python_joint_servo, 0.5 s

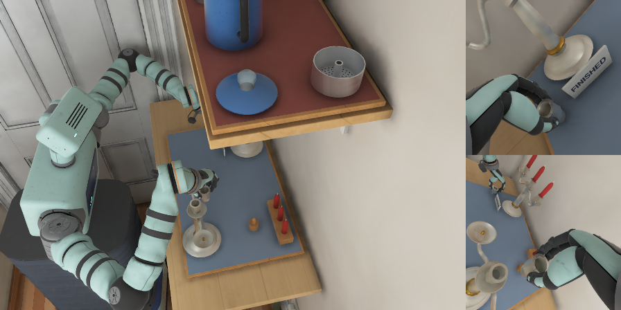R joints 100 69 -39 103 133 -106 53, 498 -147 314, 1 0 -100, 72 70 1, 24, tips 13 20 105, 20 58 105, 5 57 105. L joints 62 91 -52 118 79 -72 83, 532 341 49, 0 0 -100, -99 -13 0, 25, tips 13 -21 104, 21 -58 105, 6 -58 105. Torso joints 169. Base. Camera 566 -798 1273, 1 63 -78, 100 -5 -3
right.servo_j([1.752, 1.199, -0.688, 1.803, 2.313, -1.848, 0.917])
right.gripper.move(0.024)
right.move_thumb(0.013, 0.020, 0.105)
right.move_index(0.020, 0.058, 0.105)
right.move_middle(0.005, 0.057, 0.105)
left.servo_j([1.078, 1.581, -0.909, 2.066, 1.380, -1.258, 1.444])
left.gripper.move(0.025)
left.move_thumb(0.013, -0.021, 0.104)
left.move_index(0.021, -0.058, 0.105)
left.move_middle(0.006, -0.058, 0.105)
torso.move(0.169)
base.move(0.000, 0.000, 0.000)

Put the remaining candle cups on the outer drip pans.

right.servo_j([1.494, 1.341, -0.504, 1.722, 2.606, -1.912, 0.375])
right.gripper.move(0.010)
right.move_thumb(0.014, 0.031, 0.102)
right.move_index(0.019, 0.053, 0.104)
right.move_middle(0.005, 0.051, 0.103)
left.servo_j([1.079, 1.581, -0.909, 2.065, 1.381, -1.259, 1.443])
left.gripper.move(0.010)
left.move_thumb(0.014, -0.030, 0.102)
left.move_index(0.019, -0.053, 0.104)
left.move_middle(0.006, -0.053, 0.104)
